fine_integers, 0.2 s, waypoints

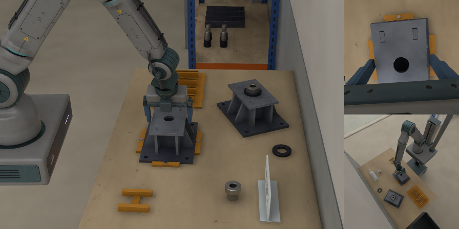R 483 120 89, 2 30 -95, 100 -7 0, 110. Base. Camera 564 -1231 935, -5 85 -53, 100 3 -4
48288,12038,8859,-21326,-19857,-3223,10978,0,0,0

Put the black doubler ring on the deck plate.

48555,12013,12673,-21557,-19631,-3248,10978,-3,3,2
